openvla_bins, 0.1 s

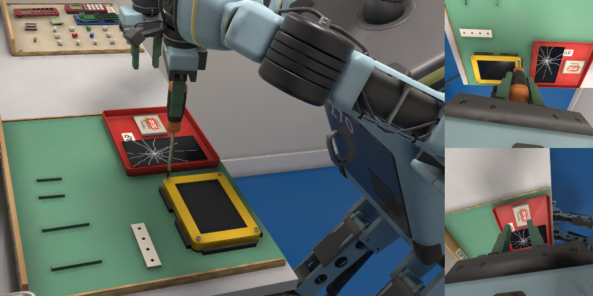R -168 -188 1326, -11 84 53, 93 -11 36, 34. L -86 -78 1093, -13 85 51, -17 -53 83, 29. Base. Camera 708, 13 -85 -52

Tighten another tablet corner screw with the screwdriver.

128 128 128 128 128 128 79 128 128 128 134 89 104 0 128 128 128
